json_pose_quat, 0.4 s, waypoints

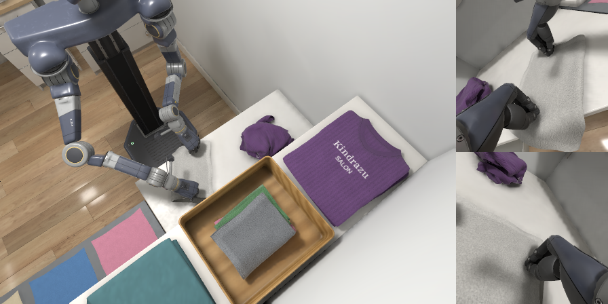R 604 -43 19, 0 0 -100, 69 73 0, 0, tips 14 46 124, 22 50 126, 4 45 125, -12 47 122, -27 49 109. L 431 60 19, 1 0 -100, -98 -18 -1, 0, tips 14 -47 123, 23 -50 126, 4 -48 125, -12 -46 122, -28 -49 110. Base. Camera 959 -88 1286, -30 21 -93, 58 81 0
{"right": {"position": [0.604, -0.043, 0.019], "rotation": [0.002, 0.370, 0.929, 0.001], "gripper": 0.000, "thumb": [0.014, 0.046, 0.124], "index": [0.022, 0.050, 0.126], "middle": [0.004, 0.045, 0.125], "ring": [-0.012, 0.047, 0.122], "little": [-0.027, 0.049, 0.109]}, "left": {"position": [0.431, 0.060, 0.019], "rotation": [0.003, -0.767, 0.642, -0.002], "gripper": 0.000, "thumb": [0.014, -0.047, 0.123], "index": [0.023, -0.050, 0.126], "middle": [0.004, -0.048, 0.125], "ring": [-0.012, -0.046, 0.122], "little": [-0.028, -0.049, 0.110]}, "base": [0.000, 0.000, 0.000]}

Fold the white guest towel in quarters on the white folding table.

{"right": {"position": [0.612, -0.024, 0.017], "rotation": [0.004, 0.257, 0.967, 0.004], "thumb": [0.017, 0.065, 0.115], "index": [0.020, 0.038, 0.121], "middle": [0.005, 0.040, 0.122]}, "left": {"position": [0.417, 0.035, 0.015], "rotation": [-0.002, -0.837, 0.547, 0.003], "thumb": [0.018, -0.062, 0.116], "index": [0.020, -0.036, 0.120], "middle": [0.005, -0.042, 0.122]}}
